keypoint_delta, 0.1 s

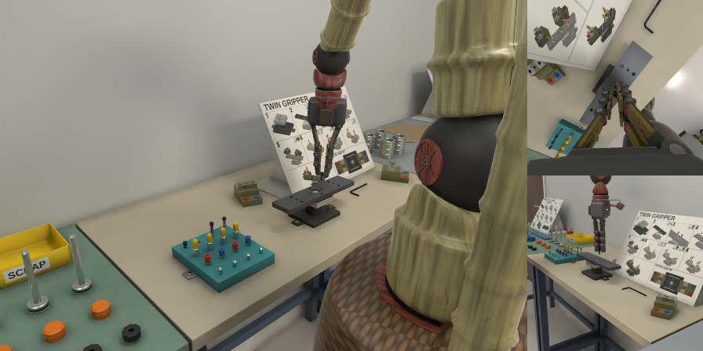R 156 374 969, -1 100 1, 98 1 -18, 8. Camera 504, 0 38 93, 100 -1 0

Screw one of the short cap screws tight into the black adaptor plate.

R501515501509501500492501503
